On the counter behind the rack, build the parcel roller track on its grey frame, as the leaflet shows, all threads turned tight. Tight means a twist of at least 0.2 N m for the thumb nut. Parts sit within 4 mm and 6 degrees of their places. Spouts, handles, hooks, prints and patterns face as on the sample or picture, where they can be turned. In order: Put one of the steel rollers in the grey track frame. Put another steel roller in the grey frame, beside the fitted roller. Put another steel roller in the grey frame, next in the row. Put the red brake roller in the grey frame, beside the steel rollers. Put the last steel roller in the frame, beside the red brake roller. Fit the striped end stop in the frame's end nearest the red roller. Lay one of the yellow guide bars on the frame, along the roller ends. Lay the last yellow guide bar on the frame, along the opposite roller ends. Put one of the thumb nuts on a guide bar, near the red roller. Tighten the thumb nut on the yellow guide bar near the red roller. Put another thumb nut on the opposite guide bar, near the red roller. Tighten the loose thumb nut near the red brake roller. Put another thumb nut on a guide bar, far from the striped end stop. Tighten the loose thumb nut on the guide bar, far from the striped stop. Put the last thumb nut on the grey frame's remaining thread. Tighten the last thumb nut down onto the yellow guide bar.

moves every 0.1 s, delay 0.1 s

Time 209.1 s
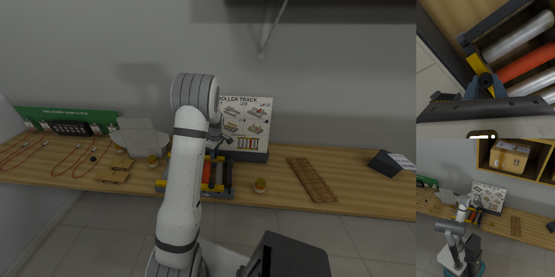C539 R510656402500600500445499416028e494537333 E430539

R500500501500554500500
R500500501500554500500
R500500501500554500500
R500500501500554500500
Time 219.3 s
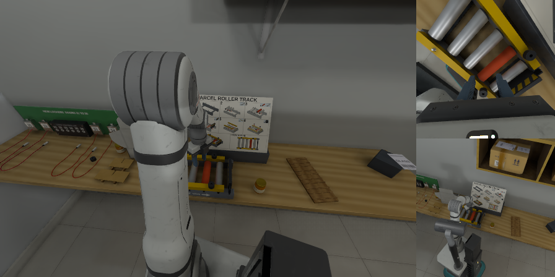C539 R491637375500600500571500570045e484521301 E430539

R500499500
R500495500e500495499
R500487500e500487500
R500479500e500480499
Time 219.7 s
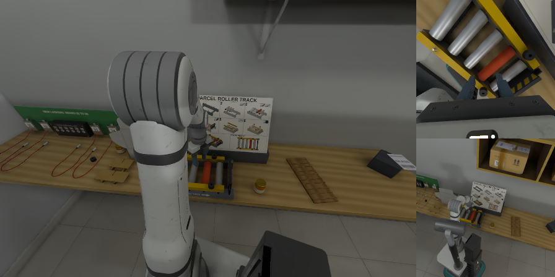C539 R491637375500600499571500570045e484522301 E430539

R500475500e500478498
R500476500e500478498
R500478500e500479499
R500482500e500480501
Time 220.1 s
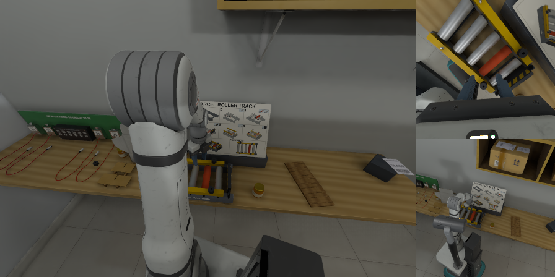C539 R491635375500600500571500570045e483522300 E430539

R500489500e500483504
hold
hold
hold
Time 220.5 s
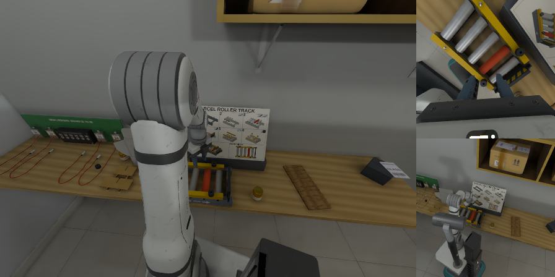C539 R491638375500600499571501570045e484521301 E430539

hold
hold
B502500501
B507500503
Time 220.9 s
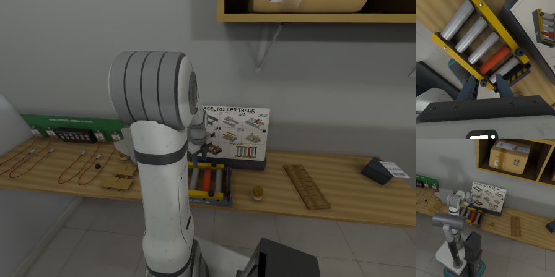C539 R491637375500600500571500570045e484521301 E430539

B513500506
B520500510
B527500515
B534500518
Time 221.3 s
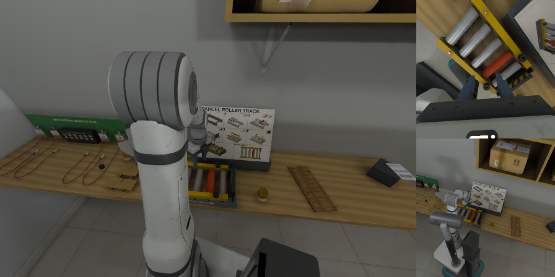C539 R491637375500600500571501570045e485521301 E430539

B539500521
B544500524
B548500527
B551501529
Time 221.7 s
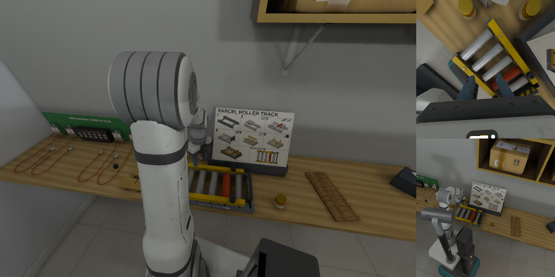C539 R491637375500600500571501570045e486521301 E430539

R499500500 B553501532
B554501533
B554502534
B553502535
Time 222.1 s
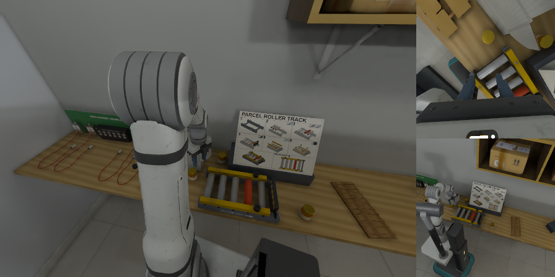C539 R491637375500600500571500570045e487521300 E430539

B551502533
B548503531
B544503529
B539503524
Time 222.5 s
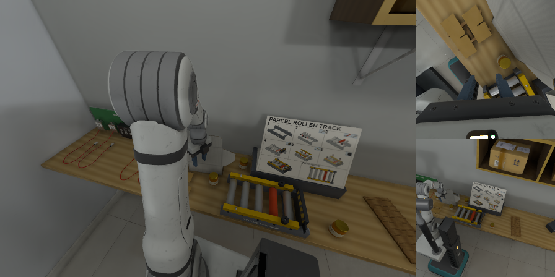C539 R491637375500600499571500570045e484521301 E430539

B534504519
B528504514
B522504507
B515504502
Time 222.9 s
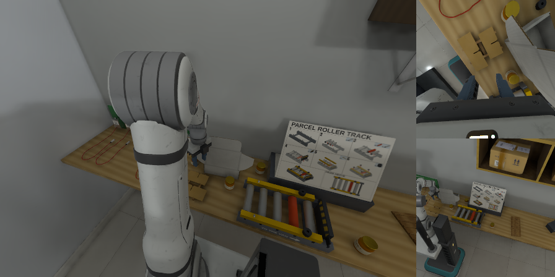C539 R492637375500600499571500570045e484521301 E430539

B508504498
hold
hold
hold
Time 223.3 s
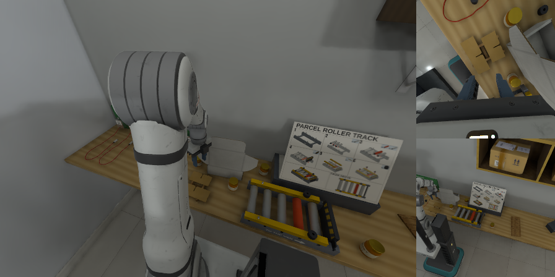C539 R491637375500600499571500570045e483521301 E430539

R500500500
hold
hold
hold
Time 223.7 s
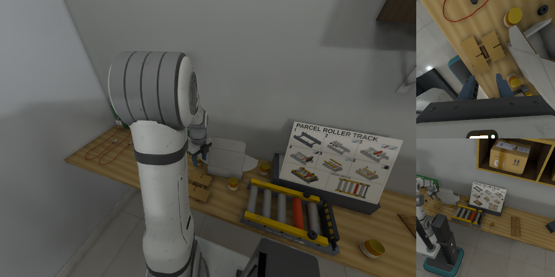C539 R491637375500600500571500570045e483521301 E430539

B500500500 E499500
E489505
E465516
E436530
E416539
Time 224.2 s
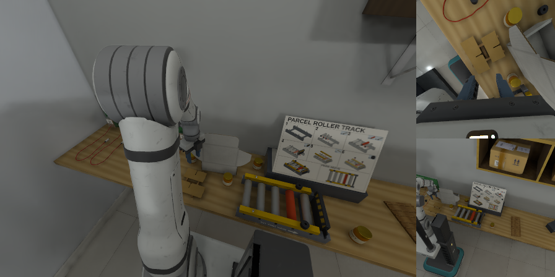C541 R480636374500600499565500576045e478521300 E425541

E416539
E438529
hold
hold
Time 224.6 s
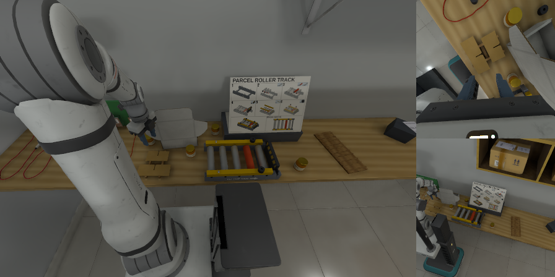C550 R434633362500600499538500593045e456517291 E406550

hold
hold
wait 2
R494503502500498501500
R487508503501496503500
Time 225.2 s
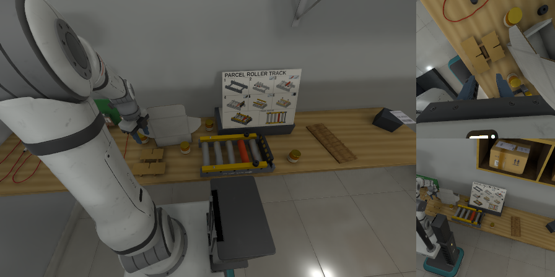C551 R430633360500600499535500594045e454517290 E405550

R478514506501494504500
R471519508502492506500
R464523510502490507500
R459526510502488507500
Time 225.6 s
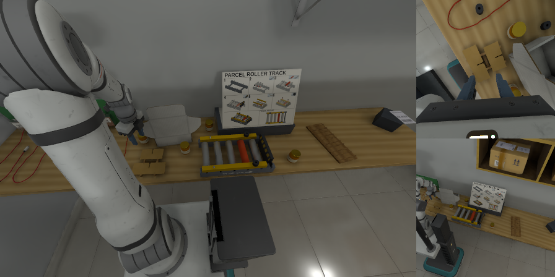C551 R421639362494600501526501596045e451519295 E405550

R457528510502487506500
R458528510501487505500
R460529510501487502500
R461530510501487499500
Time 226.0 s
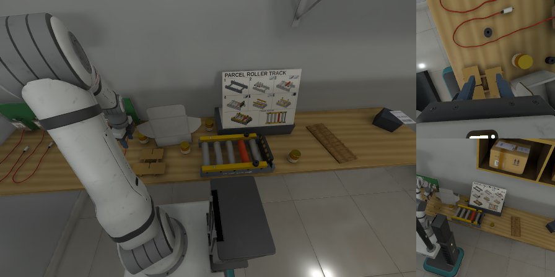C551 R404651367485599501508500600045e441526307 E405550

R461531510501487497500
R463531509501487495500
R466529508501487493500
R470526507501489493500
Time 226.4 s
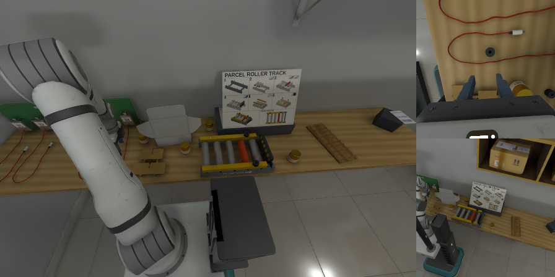C551 R387665371490600499488499599045e427537318 E405550

R477520506501491495500
R485513504501494497500
R491507503501497498500
R495504502501498499500
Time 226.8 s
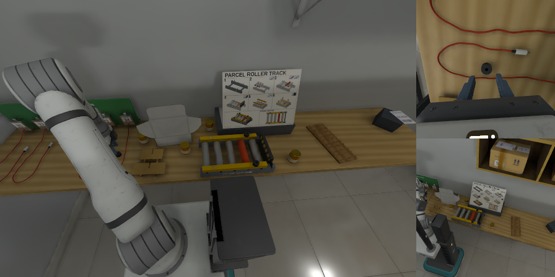C551 R377674373499600500474500597045e417547323 E405550

R498502501
R500500500500500500500
hold
hold
R500506500500499500500
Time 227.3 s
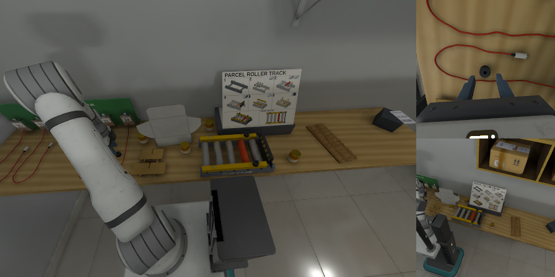C551 R375675374500600500473500596045e415548323 E405550

R500512499500498500500
R500517499500497500500
R500519500500497500500
R501517500
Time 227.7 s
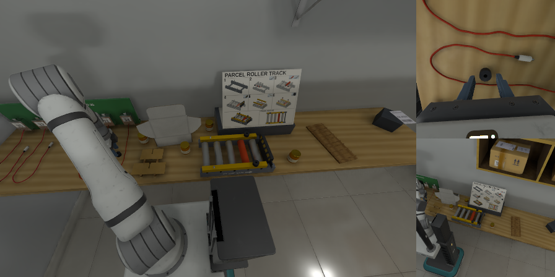C551 R375681374500600500469500595045e414551325 E405550

R501513500
R500508500
R500505500
hold
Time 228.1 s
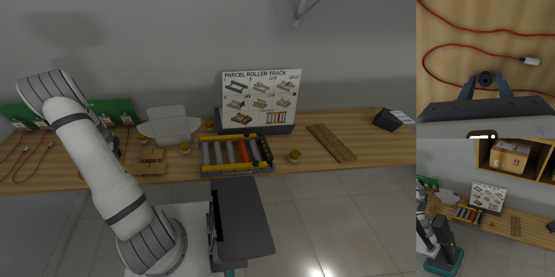C551 R375686374500600500469500595045e412554327 E405550

hold
hold
R500500500500500500460
R500500500500500500460
R500500500500500500460
